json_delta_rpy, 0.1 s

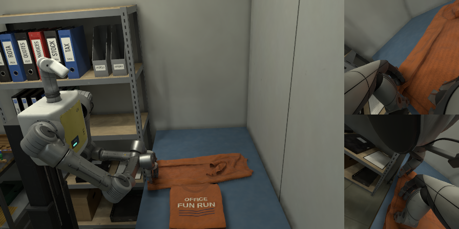R 401 273 24, 0 0 -100, 5 100 0, 43, tips 14 21 134, 25 81 135, 6 79 135, -11 77 131. L 377 408 24, 0 -1 -100, -34 -94 1, 41, tips 14 -22 134, 25 -79 135, 6 -79 135, -11 -78 132. Base. Camera 736 -1157 1077, -11 91 -40, 99 9 -7

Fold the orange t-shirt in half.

{"right": {"grip": 0.40, "thumb": {"thumb_x": 0.4, "thumb_y": 0.9, "thumb_z": -0.2}}}
